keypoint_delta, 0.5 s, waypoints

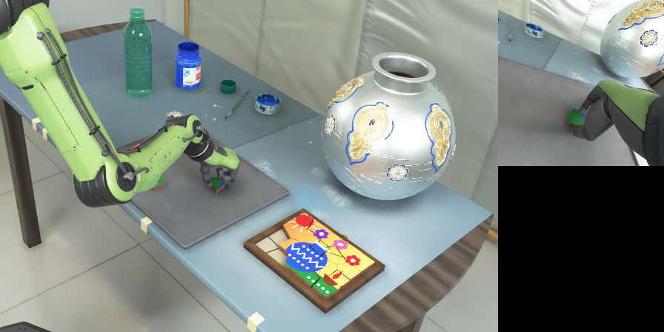R -5 911 1209, -4 99 13, 92 -1 39, 14, tips 15 26 124, 15 67 125, 7 44 70, -10 40 62. Base. Camera 932, 5 58 81, 100 -8 0

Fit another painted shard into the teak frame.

R507478489514500506488500495t500506499i501495499m500500495r500501496 B500500500
